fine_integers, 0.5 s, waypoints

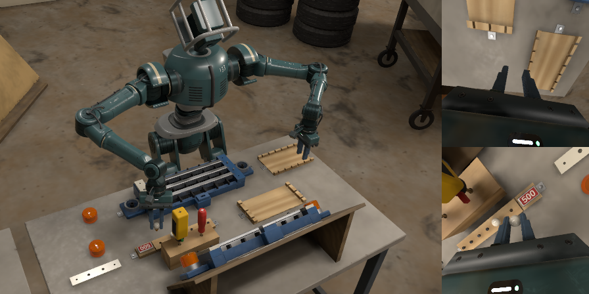R 497 -411 82, 32 -15 -94, -43 -90 0, 21. L 460 263 131, 0 0 -100, -99 10 0, 30. Base. Camera 1508 -858 1296, -65 44 -61, 52 85 7
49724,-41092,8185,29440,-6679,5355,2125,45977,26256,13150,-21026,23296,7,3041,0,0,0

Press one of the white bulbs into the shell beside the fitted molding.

35146,-42713,9735,29443,-6686,5279,6,45954,26257,13183,-21022,23293,8,3041,0,-22,-1
